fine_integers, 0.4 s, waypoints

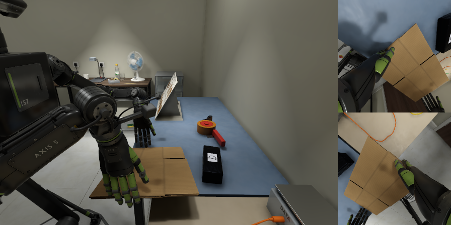R 485 -206 184, 6 79 -61, 14 -61 -78, 34, tips 55 104 74, 27 148 90, 5 157 98, -18 147 93, -40 123 85. L 474 102 114, 7 -99 -14, -13 -15 98, 30, tips 55 -104 74, 26 -140 101, 5 -157 97, -17 -145 98, -40 -124 84. Base. Camera 587 -629 498, 1 93 -37, 100 -1 0
48543,-20579,18381,-22274,-1166,-1452,3374,5523,10379,7408,2723,14834,8957,471,15674,9752,-1771,14714,9286,-3981,12306,8462,47396,10206,11449,17102,-644,1568,2976,5506,-10394,7431,2634,-14045,10079,514,-15695,9739,-1733,-14460,9786,-3965,-12409,8408,0,0,0

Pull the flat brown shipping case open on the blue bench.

48311,-18151,18168,-21457,-1354,-1276,1773,5528,10376,7410,2625,12562,11193,324,14389,11202,-1769,14428,9819,-3988,12284,8460,47068,9248,11004,16275,-645,1391,1514,5550,-10341,7487,2708,-14334,9701,215,-14723,10874,-1789,-14425,9792,-3987,-12530,8307,-4,14,7
